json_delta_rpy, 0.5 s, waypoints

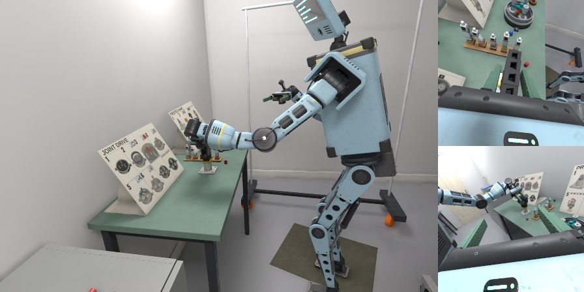R 405 -116 1096, 23 97 -7, 97 -23 -7, 110. L 584 353 938, 25 -72 -65, -94 -33 1, 41. Base. Camera -137 1327 1354, 52 -79 -33, -85 -53 -7

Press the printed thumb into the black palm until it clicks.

{"right": {"position": {"x": 0.0, "y": 0.0, "z": -0.2}}, "left": {"position": {"x": -12.3, "y": -10.7, "z": 45.7}, "rotation": {"roll": 1.3, "pitch": 0.6, "yaw": 1.6}}}
